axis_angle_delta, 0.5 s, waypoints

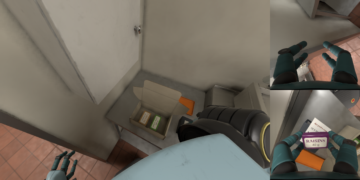R 104 -447 136, 1 -1 -100, 41 91 -1, 63, tips 19 -38 130, 19 41 131, -19 42 131, -19 -37 131. L 331 201 157, 72 -38 -58, -51 26 -82, 40, tips 19 28 131, 19 -28 131, -19 -28 131, -19 28 131. Base. Head -31 50. Camera 114 -39 754, 54 -33 -77, -52 -85 0

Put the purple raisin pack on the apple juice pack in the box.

right position: 16.7 12.8 0.3; rotation: 0.02 0.01 -1.00 34.2; gripper: 4.8; thumb: 0.0 0.9 -0.1; index: 0.0 -1.5 -0.1; middle: 0.0 -1.4 -0.1; ring: 0.0 1.3 -0.2
left position: 0.1 0.0 0.0; rotation: -0.16 0.93 -0.34 0.1; gripper: 4.0; thumb: 0.0 0.0 0.0; index: 0.0 0.0 0.0; middle: 0.0 0.0 0.0; ring: 0.0 0.0 0.0
base: 0.0 0.0 0.0
head: 0.1 0.0
